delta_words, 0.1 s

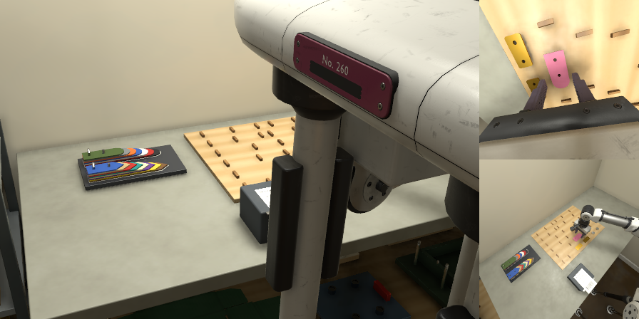R 210 560 1194, 0 100 0, -37 0 93, 50. Base. Camera 620, 0 45 89, 100 -1 0

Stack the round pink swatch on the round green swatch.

R down 3 tipaway 0
